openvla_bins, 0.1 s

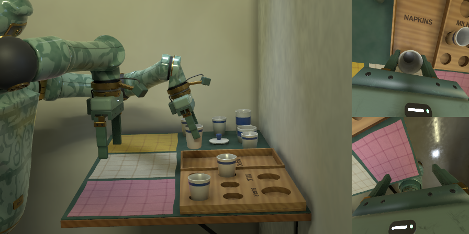R -151 67 1154, 4 98 21, -14 21 -97, 110. L 62 46 1503, 38 91 17, -9 21 -97, 53. Base. Camera 467, -4 -98 -21

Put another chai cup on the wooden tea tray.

128 128 128 128 128 128 255 128 131 112 127 136 129 117 128 128 128
